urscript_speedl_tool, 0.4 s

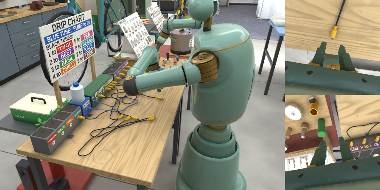R 86 536 1578, -40 91 12, -30 -1 -95, 30. L 89 618 1170, 29 95 -10, 36 -1 93, 30. Base. Camera 692, -1 49 87, 100 2 0

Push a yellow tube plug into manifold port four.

speedl(in_tool([0.000, 0.000, 0.000, 0.00, 0.00, 0.00]), a=5) # right
rq_move(186) # right
speedl(in_tool([0.005, 0.001, 0.017, 0.00, 0.00, 0.00]), a=5) # left
rq_move(186) # left
set_base([0.000, 0.000, 0.000])
